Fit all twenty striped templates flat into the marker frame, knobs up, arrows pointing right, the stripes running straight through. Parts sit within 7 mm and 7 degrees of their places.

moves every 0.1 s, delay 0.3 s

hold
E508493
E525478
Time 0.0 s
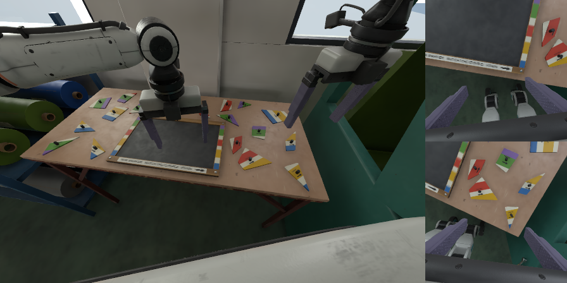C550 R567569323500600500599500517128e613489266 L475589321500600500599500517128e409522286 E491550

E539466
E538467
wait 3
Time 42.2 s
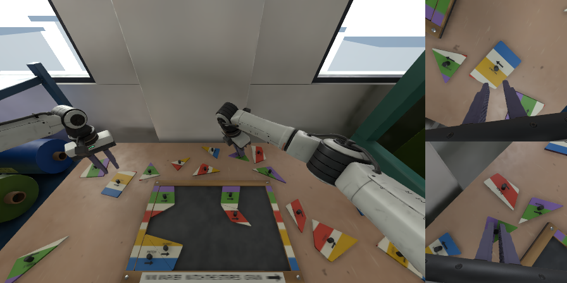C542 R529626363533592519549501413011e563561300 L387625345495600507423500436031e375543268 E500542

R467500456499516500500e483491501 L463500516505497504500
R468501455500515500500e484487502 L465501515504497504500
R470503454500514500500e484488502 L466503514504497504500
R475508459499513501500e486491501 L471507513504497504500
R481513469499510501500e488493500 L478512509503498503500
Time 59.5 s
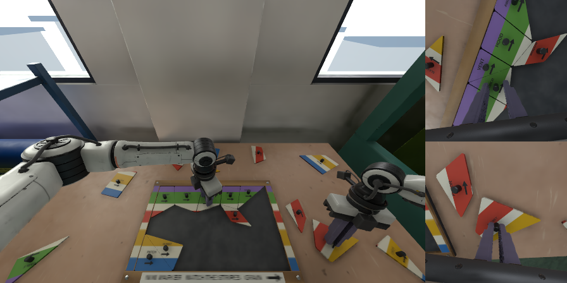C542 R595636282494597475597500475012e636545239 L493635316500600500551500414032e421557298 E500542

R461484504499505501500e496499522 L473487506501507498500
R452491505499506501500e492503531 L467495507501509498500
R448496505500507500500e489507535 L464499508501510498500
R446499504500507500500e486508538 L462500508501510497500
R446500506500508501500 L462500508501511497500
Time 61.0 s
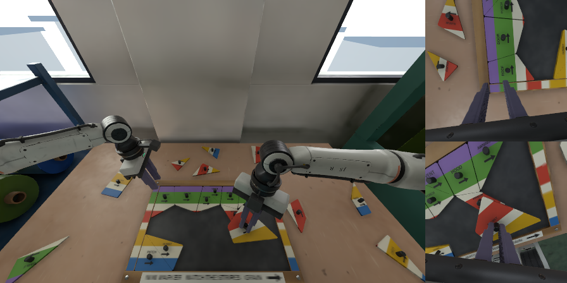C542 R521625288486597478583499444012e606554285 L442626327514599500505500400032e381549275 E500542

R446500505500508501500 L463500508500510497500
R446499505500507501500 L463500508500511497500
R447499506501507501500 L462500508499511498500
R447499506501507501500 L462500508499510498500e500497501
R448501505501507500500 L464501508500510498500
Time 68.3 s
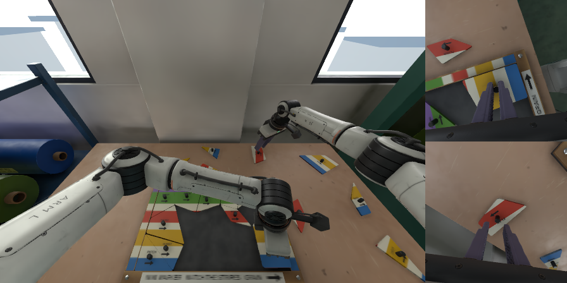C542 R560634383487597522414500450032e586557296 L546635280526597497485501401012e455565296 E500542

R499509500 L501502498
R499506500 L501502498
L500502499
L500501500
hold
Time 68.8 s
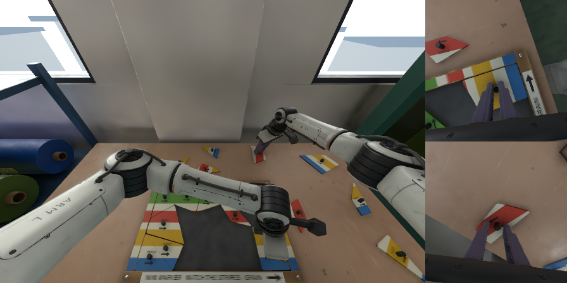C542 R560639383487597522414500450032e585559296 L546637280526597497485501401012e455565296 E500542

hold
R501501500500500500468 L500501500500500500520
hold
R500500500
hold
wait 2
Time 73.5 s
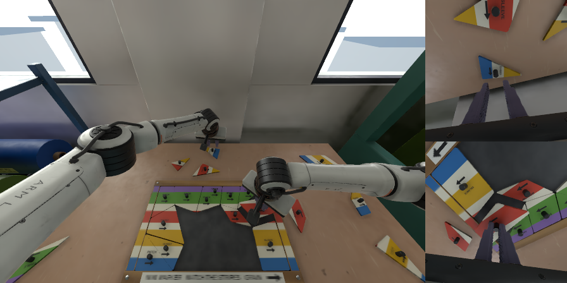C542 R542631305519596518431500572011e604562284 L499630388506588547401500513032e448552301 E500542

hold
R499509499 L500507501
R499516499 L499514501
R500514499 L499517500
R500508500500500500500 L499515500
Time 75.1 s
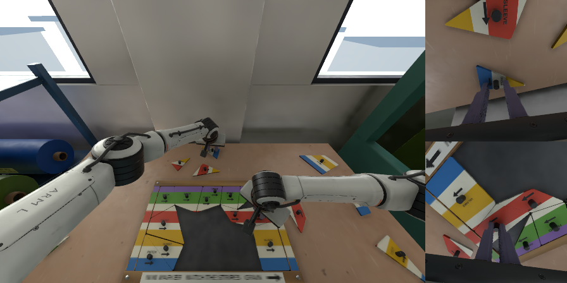C542 R542638303519597518431500573011e604566283 L499639388506588547401500513032e452558299 E500542

hold
hold
hold
hold
hold
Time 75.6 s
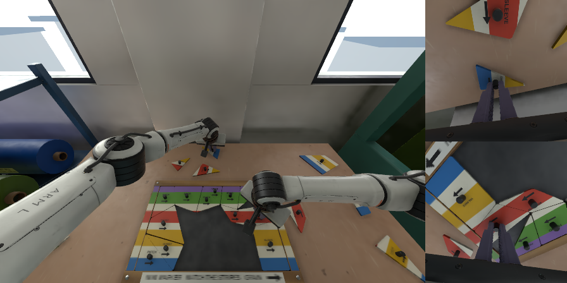C542 R542638303519597518431500573022e604566283 L499639388506588547401500512012e452558299 E500542

hold
R500493500 L500494499
R500483500 L500484498500501500500
R505476499499499500500 L501476494500503500500
R513474496499497500500e516482495 L504474485500505500500
R524479493499494501500e527480484 L508477473500509500500e469478505
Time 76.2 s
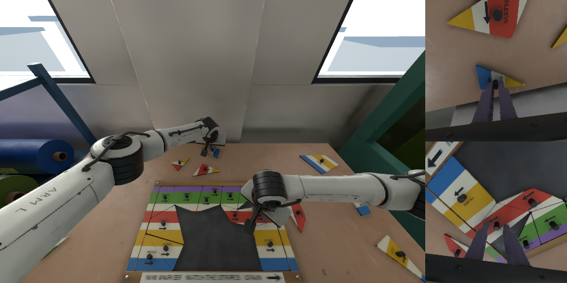C542 R542635303519597517431500573031e604565283 L499636388506588547401500513012e449556300 E500542

R534489490498492502500 L511485462499513500500
R542497488497491502500 L512493453499516500500
R546500487497490502500 L513498448499517500500
R547500486497489502500 L514500446499518500500
R548500485497489502500 L515500446499518500500e482492498
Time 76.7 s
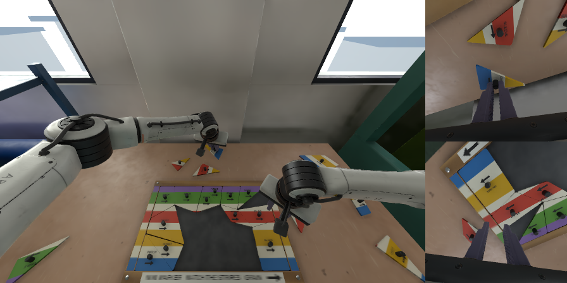C542 R555626300515597517424501566031e616557276 L503626374513588546404500529012e436548302 E500542

R548500486497489502500 L515501445499519501500e486493498
R548500486497489501500 L515501445499519501500e489497498
R548500486497489501500 L515501446499518500500e490497498
R548500486496489501500 L514501447499518500500
R548500487496489501500 L515501446499519500500
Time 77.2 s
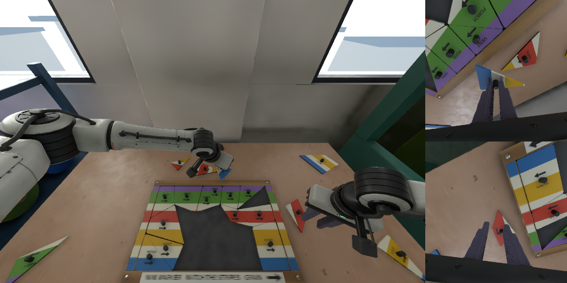C542 R583626292508599514412500547031e636544237 L511625342529588538421499562012e422544300 E500542

R548500487497489501500 L514501446499519500500
R548500486497488501500 L514501446499518500500
R548499486496488501500e495491474 L515500446499518500500
R548499487496489500500e496496479 L515500447499518500500
R548500487497489500500 L514500447499518500500
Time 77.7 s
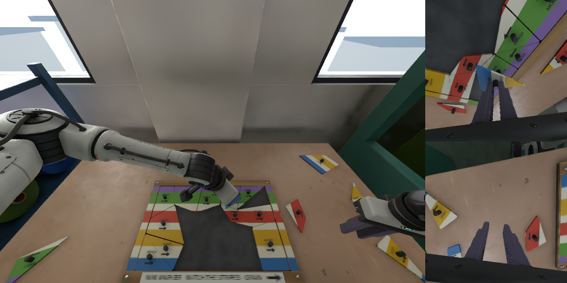C542 R610626284502600508404500527031e636534213 L519626312540588525447499585012e421543300 E500542

R546502486497489500500 L514502448500518500500
R544505486496489500500 L513504450500517500500
R538509489497491500500 L511507458499514500500
R528514492498493499500 L508512469499510500500
R517513495499496499500 L505513481499507500500
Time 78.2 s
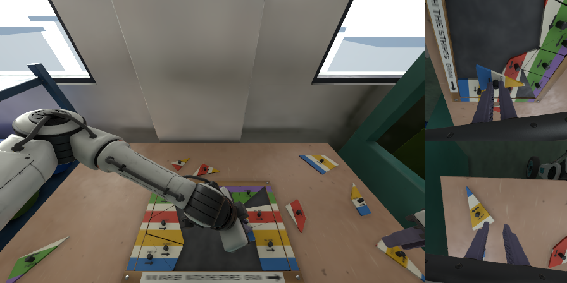C542 R633626277500600503400500509031e634532206 L526627286545588512476499597011e427544301 E500542

L502507492
hold
hold
hold
R501507501 L500508501
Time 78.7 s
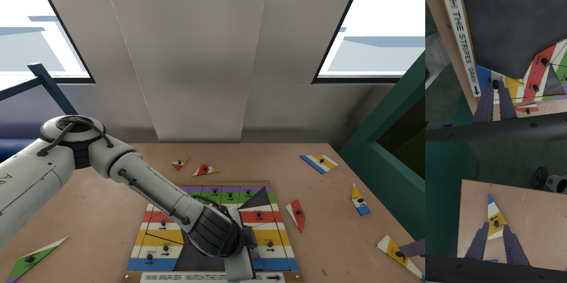C542 R644631274500600500400500500031e635532207 L529631274547588505489500599012e433548302 E500542

R501514501 L500515501501499500500
R500517501 L500513500
R500515500 L500508500
R501512500 L501505499
R500509500 L502503499
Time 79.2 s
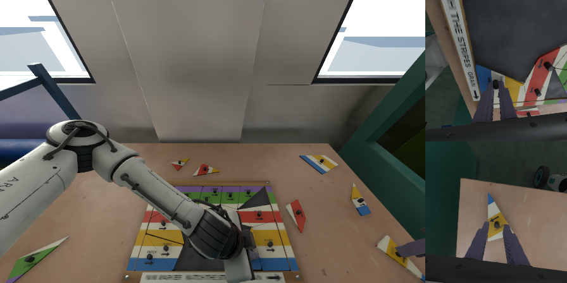C542 R644635275500600500400500500031e635533208 L529635274546588506489500599012e434550301 E500542

R500505500500499500500 L502502499
R500503500
L500501500
hold
hold
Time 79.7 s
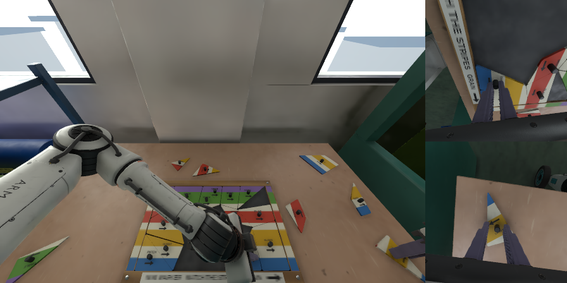C542 R644640275500600500400500499031e636534211 L530637274546588506488500599012e435553301 E500542

R500500500500500500469 L500500500500500500520
hold
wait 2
L500500500
hold
R500494500e499501494 L500494500
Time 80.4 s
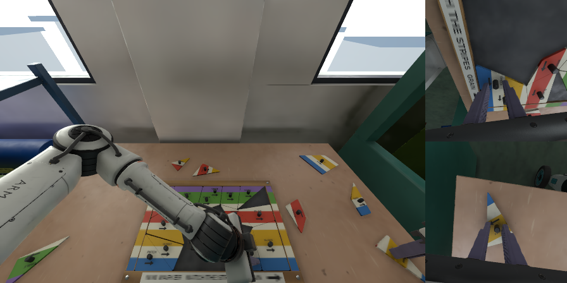C542 R644641275500600500400500499012e636534211 L530637274547588506488500599032e435553301 E500542

R499483500e498500491 L499484501
R493475502500501500500e498499492 L497476505500497501500
R484474506500503500500 L495474511500492502500
R472477511499505500500 L491480519499487503500
R458482516499507500500 L487491527498481504500
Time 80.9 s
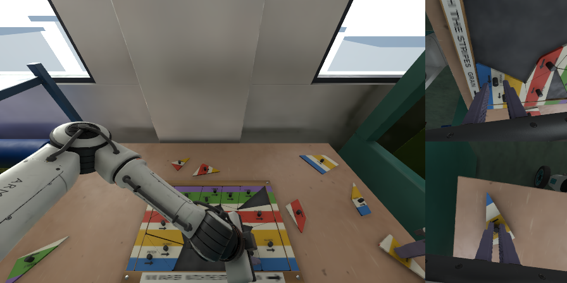C542 R644635275500600500400500500011e635533208 L530633275547588506488500599032e434548302 E500542

R449489518500508500500 L484499534498477505500
R445496517500508500500 L482501537498474506500
R443499516500509501500 L482500538497473506500
R442500514500509501500 L481500538496473506500
R442501512500509501500 L481500538495473505500
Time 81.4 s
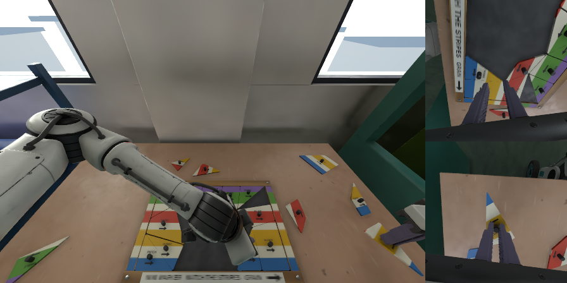C542 R623626282501600500401501511011e636535214 L523626288536592517456500590032e431544302 E500542

R442500511500509501500 L481500538495474505500
R442500508500510501500 L481501538495474505500
R442500506500510500500 L482500538495473504500
R442500504500509500500e489517550 L482500538495473503500
R442500502500509501500e483515552 L481500538494474502500
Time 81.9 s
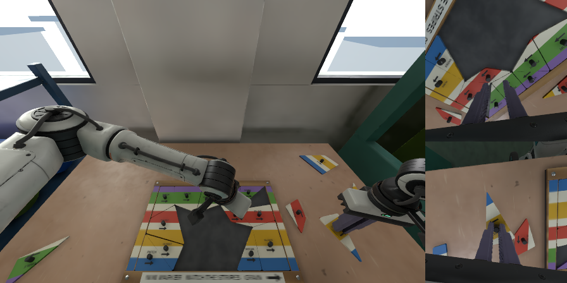C542 R594626288501600500403501526011e637541230 L514626307518596522420501561032e430543302 E500542

R443500501500509501500e477515553 L481500538494474501500
R442501499500509501500e472516553 L481501538494473501500
R442500497500510501500 L482500538494473501500
R443500495500510500500 L482500538494474500500
R444502493500509500500 L482502536494474499500
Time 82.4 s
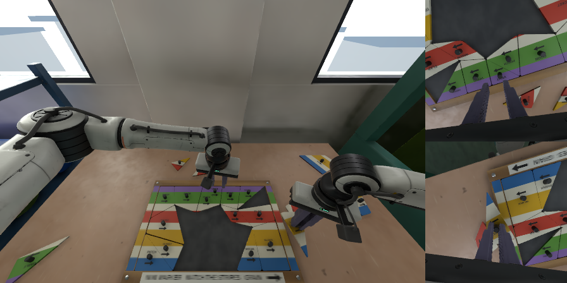C542 R559626290501600499410501544011e626552264 L502626330502599514400501509032e430544302 E500542

R446506492500508501500 L482505535495475498500
R455511491500507501500 L485509530497479498500
R466515492500506501500 L489514522498485499500
R479513496 L494513514499491499500
R492506498 L498506507500496500500
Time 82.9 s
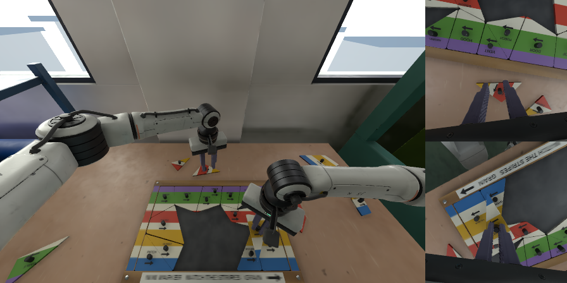C542 R531627287501600500418501557011e606560284 L493627348499600503407500464032e435547302 E500542

hold
R500500500
L500500500
R500504500500501500500 L500504500
R500511498 L500510500
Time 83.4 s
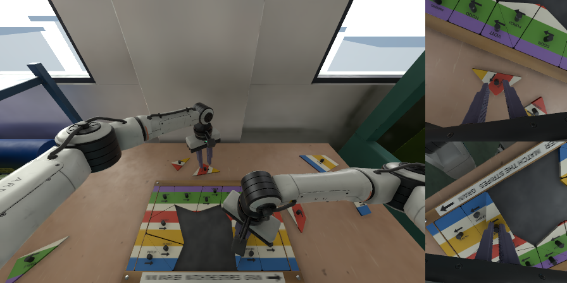C542 R521632285500600500421500562011e597566288 L490632355500600500414500450032e439551301 E500542

R500514498 L500514499
R499511499 L500515500
R500506501 L500513500
R503503501 L500510500
R503502500e502496500 L500507500
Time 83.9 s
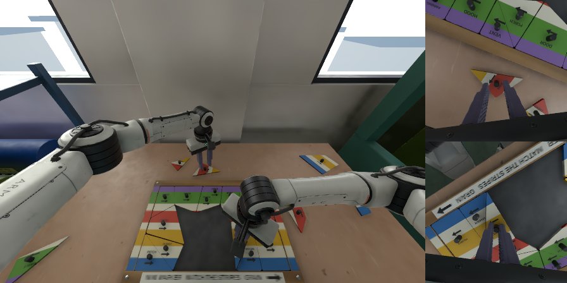C542 R521636284500600500422500562011e596568287 L490636355500600500414500450032e440554301 E500542

R501502500
R501502500 L500501500
hold
hold
hold
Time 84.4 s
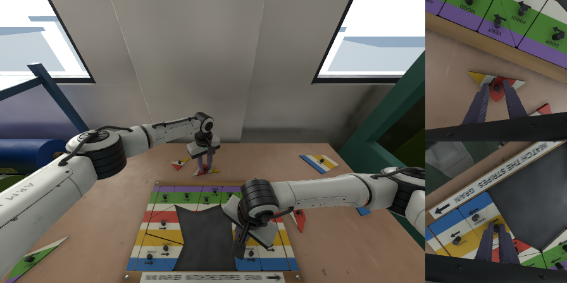C542 R522638285500600500422500562011e597568287 L490640355500600500414500450032e441556301 E500542

R500500500500500500520 L500500500500501500469
hold
hold
hold
hold
hold
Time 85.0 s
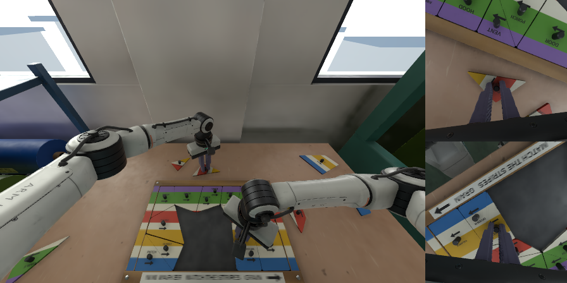C542 R522638285500600500422500562018e597568287 L490640355500600500413500450012e441556301 E500542

R500494500 L500494500
R501484501 L500483499
R505476502500496500500 L498475495500503500500e486483502
R512474504500491500500 L496474487500509500500
R523479508500485499500 L494477477500516500500
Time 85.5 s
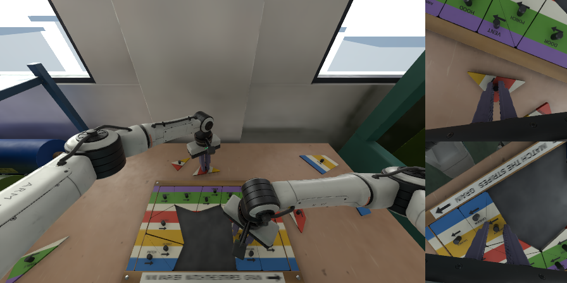C542 R522635285500600500422500562031e598566287 L490637355500600500413500451011e439554301 E500542

R533488512500478499500 L492482467499522500500
R540494514500473500500 L489489460499526500500
R544498515500471500500 L488496456499530500500e467493494
R546500516500470500500 L487500454499531501500e471495493
R546500517500469500500 L487501454498531501500e473496492
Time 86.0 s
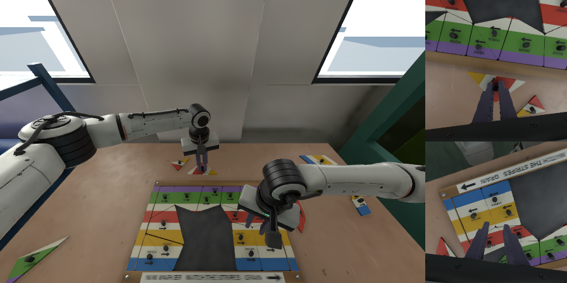C542 R534626289500600500408500538031e607559284 L487626343500600501403501476011e427547301 E500542

R546500517500468499500 L488501454498531500500e476496492
R546500516500469499500 L488501454499532500500
R545501516500470500500 L488502455499531501500
R543504515500471500500 L488506457499529501500
R536509513500475499500 L490511464499524500500
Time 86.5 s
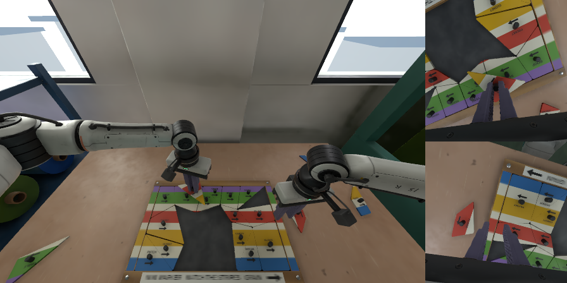C542 R562626299500600500403500476031e627549262 L480626315501600501408500540011e408544296 E500542

R527514510500481499500 L493515473499518500500
R516513506501488500500 L496514483499512500500
R507507502
hold
R500500500500500499500 L499500500
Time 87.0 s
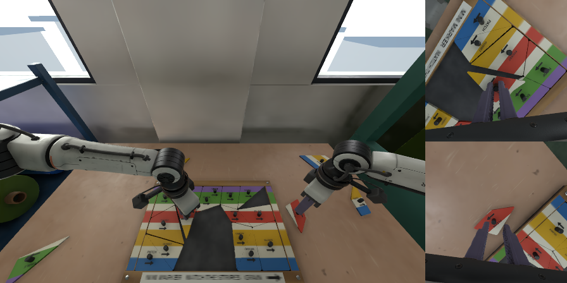C542 R578630305500600499420500441031e631548254 L475631299500600500430500572011e403546293 E500542

hold
L500500500
R500503500 L500504500
R500510500 L500512500
R500515500 L499515500
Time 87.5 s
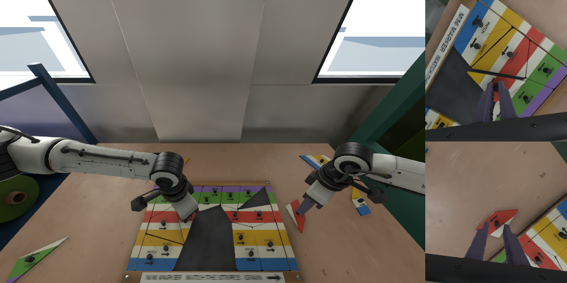C542 R579631305501600500421500439031e631548253 L475632298500600500432500573011e402547292 E500542

R500515500 L500511500
R500513500 L499506501
R500510501 L497504503
R500507500 L497503503
R500504500 L498502501
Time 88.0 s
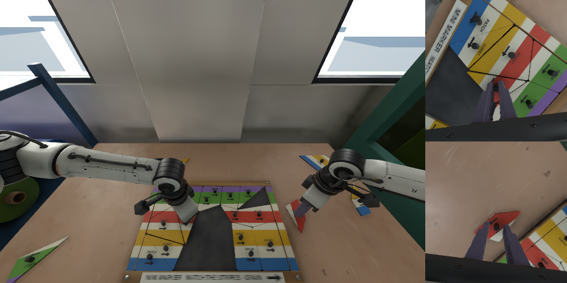C542 R579638305501600500421500439031e631550255 L475638298500600500432500573011e402550292 E500542

R500502500
L500501500
hold
hold
R500500500499500500469 L500501500500500500520
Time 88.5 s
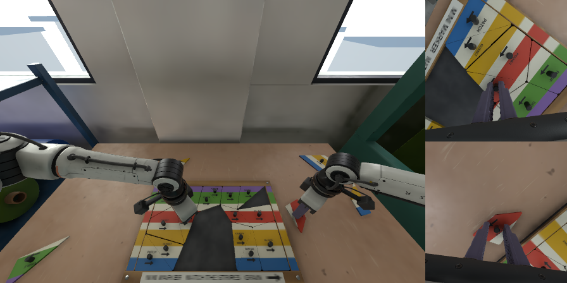C542 R579640305501600500421500439031e630551255 L474638299500600500432500573011e402550292 E500542

hold
hold
hold
hold
hold
R500494500 L500494500
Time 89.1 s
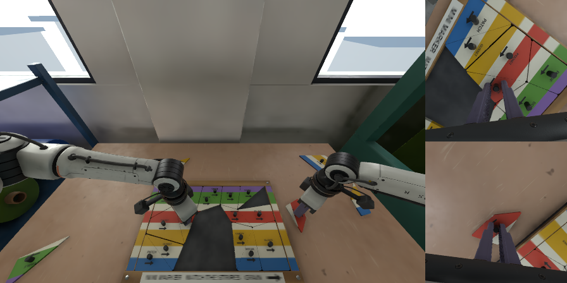C542 R579640305501600499421500439012e630551255 L474639299500600500432500573031e402550292 E500542

R499483500500501500500 L500483501
R494476500500504500500 L499475506500498500500
R485474499500508500500 L497474512500495500500
R473477499500514500500e494494516 L494480523500491501500
R461482499500521500500e487500526 L492488533500486501500e499490501
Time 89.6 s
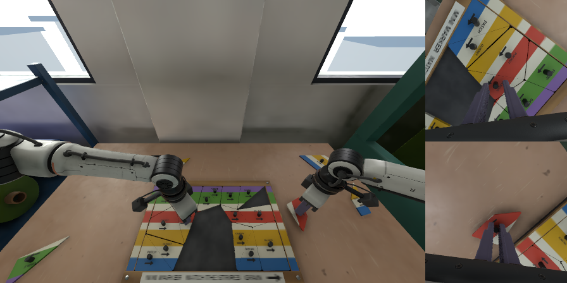C542 R578634305500600500419500441011e631549255 L474632300500600500431500572031e401547292 E500542

R453489499500526500500e481505534 L491495539499483500500e501494500
R448496498500528500500 L490499543500482500500e503497502
R446499498500529500500 L489500545501482500500
R446499498500530501500 L490500546501482500500
R446500498500530501500 L490501545500482500500
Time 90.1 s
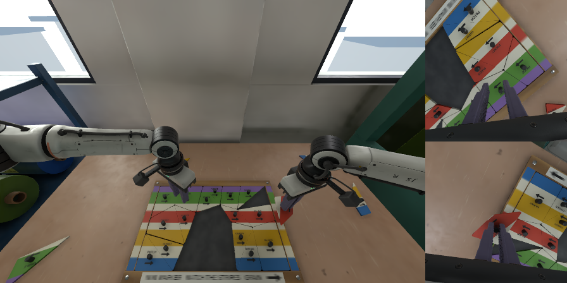C542 R557626304501600500403501478011e622550270 L469626318500600499414500552031e401542292 E500542

R446500498500530501500 L489500545501481500500
R447500498500530500500 L489500545501481500500
R447500498500530500500 L489500545501481501500
R447502498500529501500 L490502544501482501500e525502510
R450505498500528501500 L491505542501483500500e527502509
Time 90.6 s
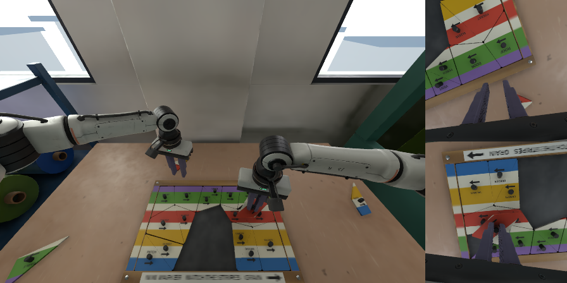C542 R527625303501600499406501533011e600557289 L463626343500600499402500518031e407544295 E500542

R458510498500523500500 L492509536502486500500e526507508
R469515499501517500500 L494514527502489501500
R481513499501511501500 L496514516501493501500
R492506500 L499507507
R498501500500501501500
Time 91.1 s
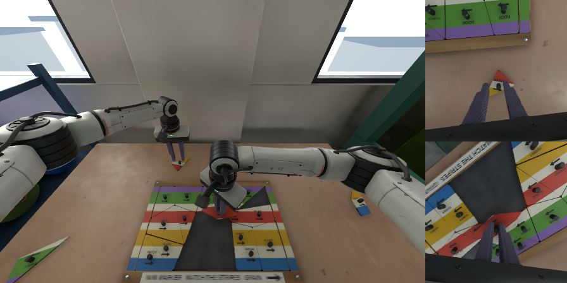C542 R503630302501600499431501572011e577564297 L458630363500600499401500489031e422548300 E500542

hold
R501500500
R501504499 L500504501
R500512498500499499500 L499510500501500499500
R499515499 L499514500
